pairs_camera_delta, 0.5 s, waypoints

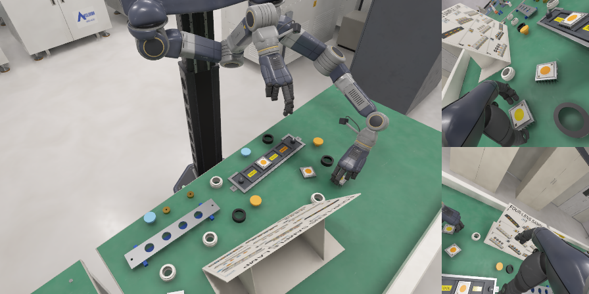R 172 -143 866, 3 69 72, 38 66 -65, 96, tips 15 -12 123, 23 106 124, 6 106 125, -10 41 66, -21 39 59. L 458 108 1096, 3 69 72, 70 -52 48, 58, tips 15 -10 124, 24 -83 125, 6 -83 125, -10 -40 66, -21 -39 60. Base. Camera 906, -3 -69 -72

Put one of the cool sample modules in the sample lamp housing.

R: position x=+0 y=+0 z=+0 thumb thumb_x=+0 thumb_y=+0 thumb_z=+0 index index_x=-1 index_y=+0 index_z=+0 middle middle_x=-1 middle_y=+0 middle_z=+0 ring ring_x=+0 ring_y=+0 ring_z=+0 little little_x=+1 little_y=+0 little_z=+1 | L: position x=+0 y=+5 z=+5 rotation rx=-0.1 ry=+0.0 rz=-0.1 grip=-11 thumb thumb_x=+0 thumb_y=-8 thumb_z=+0 index index_x=+0 index_y=+7 index_z=+0 middle middle_x=+0 middle_y=+7 middle_z=+0 ring ring_x=+0 ring_y=+0 ring_z=+0 little little_x=+0 little_y=+0 little_z=+1 | base forward=+0 left=+0 turn_left=+0.0
